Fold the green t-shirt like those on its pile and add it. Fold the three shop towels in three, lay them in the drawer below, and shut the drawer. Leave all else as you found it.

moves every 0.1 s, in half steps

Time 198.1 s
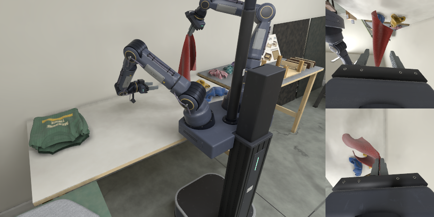C530 R541565592469582548455443568004e634534546 L485637556583517553446500584061e468564489

hold
hold
hold
R504498501495514509500
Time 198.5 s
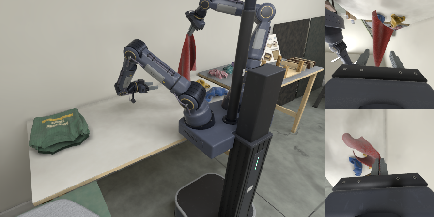C530 R541565592469582548455443568004e634534546 L485637556583517553446500584061e468564489

R504500501491528515500
R504500501489534517500
R504498501488534516500
R506498502486532517500
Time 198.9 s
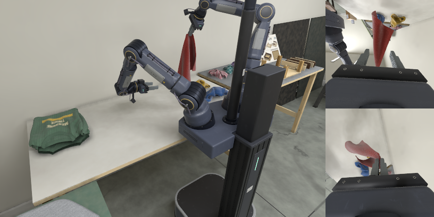C530 R542565592471583548478445581003e634534546 L485637556583517553446500584061e468564489

R506500502489532517500
R506500502489532517500
R504500501488532516500
R504500501488532516500
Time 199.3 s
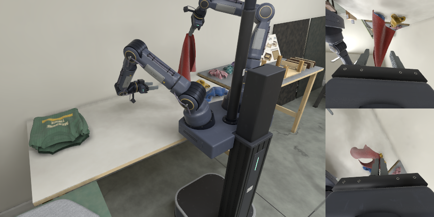C530 R542566593472584547505452588003e633534546 L485637556583517553446500584061e468564489

R504500501489532517500
R504500501488532519500
R506500499486532517500
R504500501488532516500
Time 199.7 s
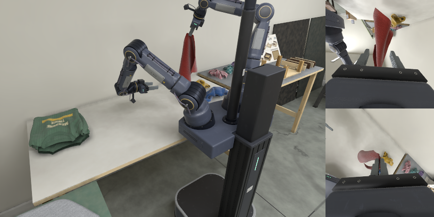C530 R543566593473585546531463587003e633534546 L485637556583517553446500584061e468564489

R504500501489532517500
R504498501489532517500
R504498501489532517500
R504500501488532516500
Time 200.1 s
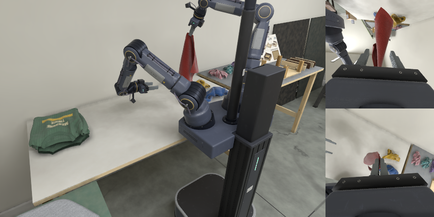C530 R543566594473585545556476579003e632534547 L485637556583517553446500584061e468564489

R504500501488532516500
R504500501489532517500
R504500501489532517500
R506498499488532519500
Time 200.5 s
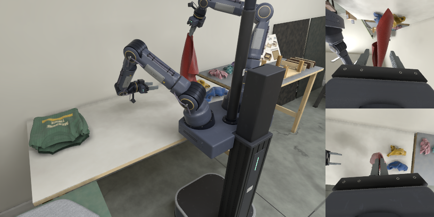C530 R543567594474586543575490565003e632534547 L485637556583517553446500584061e468564489

R504498501486532517500
R506500502488532516500
R504500501491532515500
R504500501491534515500
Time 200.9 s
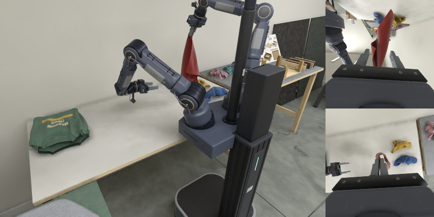C530 R544567595473587542589506545003e632533546 L485637556583517553446500584061e468564489

R504498501491532515500
R504500501491534515500
R504500501491534515500
R504500501491534515500
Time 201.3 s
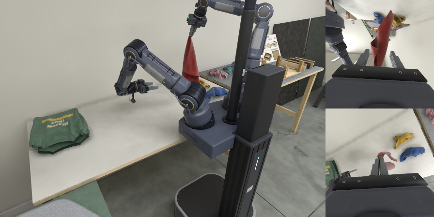C530 R544567596474587542596518521003e632533546 L485637556583517553446500584061e468564489

R506498502491534515500
R507500501491534515500
R504500501489534517500
R504500501491532515500
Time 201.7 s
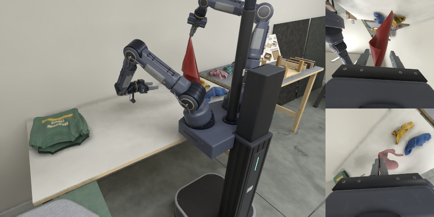C530 R545567596474587541595530495003e632533546 L485637556583517553446500584061e468564489

R504500501491532515500
R504500501491532515500
R504498501491534515500
R504498501491534515500
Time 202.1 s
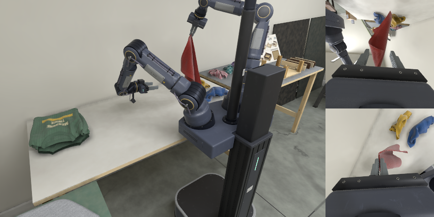C530 R545567597475588541587539469003e632533546 L485637556583517553446500584061e468564489

R504500501491532515500
R506500499489532517500
R506500499489534517500
R504500501491534515500
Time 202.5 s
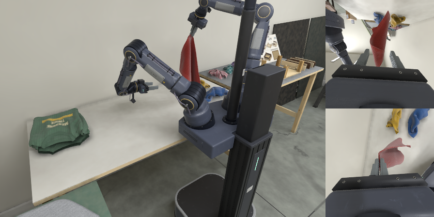C530 R546568597474588540574545449003e632533546 L485637556583517553446500584061e468564489

R503500502489534514500
R504500501489532514500
R504500501492530514500
R506498499495520509500
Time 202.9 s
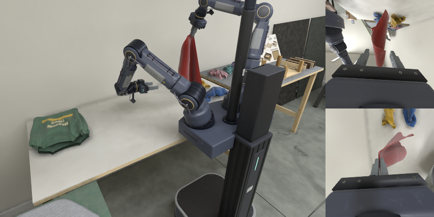C530 R546568598475588540551547428003e632533546 L485637556583517553446500584061e468564489

hold
hold
hold
hold
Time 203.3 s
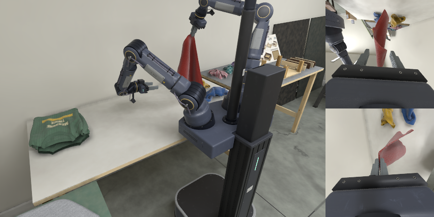C530 R546568598475588540548547426003e632533546 L485637556583517553446500584061e468564489

hold
hold
hold
hold
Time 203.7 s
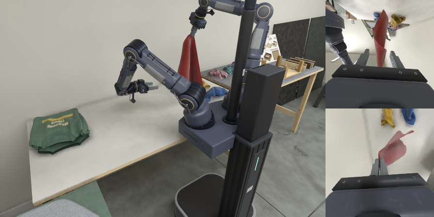C530 R546568598475588540548547426003e632533546 L485637556583517553446500584061e468564489

hold
hold
hold
hold
